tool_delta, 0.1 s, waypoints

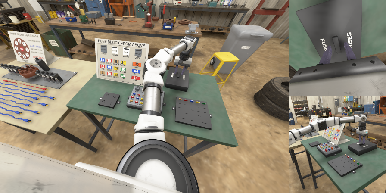R 268 463 628, 0 100 0, -95 0 30, 40. Base. Camera 542, 0 77 64, 100 0 0

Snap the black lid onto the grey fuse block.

R500499519501500500500 B500500499
